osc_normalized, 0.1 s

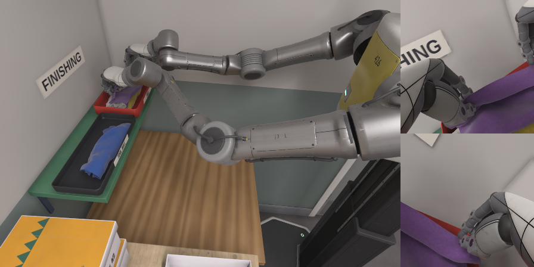R 936 -141 419, 40 -4 -92, 91 -6 40, 0, tips 19 50 132, 25 59 135, 6 57 135, -11 54 131. L 908 19 414, 40 -22 -89, -91 0 -41, 0, tips 18 -48 132, 25 -60 135, 6 -57 135, -11 -54 131. Base. Camera 363 647 885, 22 -71 -66, -94 -33 4

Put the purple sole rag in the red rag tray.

[-0.022, -0.008, -0.024, 0.003, -0.043, -0.012, 1.00, 0.000, 0.000, 0.000, 0.000, 0.000, 0.000, 0.000, 0.000, 0.000, 0.000, 0.000, 0.000, -0.012, -0.007, -0.014, 0.009, -0.044, -0.004, 0.99, 0.000, 0.000, 0.000, 0.000, 0.000, 0.000, 0.000, 0.000, 0.000, 0.000, 0.000, 0.000, 0.000, 0.000, 0.000]
